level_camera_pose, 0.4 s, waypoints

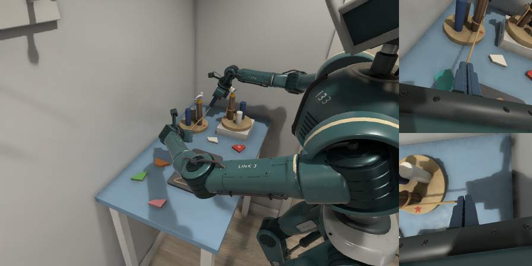R 76 594 1164, -42 90 13, 28 -1 96, 2. L -55 587 862, 20 54 82, 97 1 -24, 0. Base. Camera 673, 1 56 83, 100 -2 0
R519649541458590513528499596002 L486647466520554582597501476000 B500500500

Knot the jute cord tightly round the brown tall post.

R520648544458590513528498596000 L484647462519554582597501477000
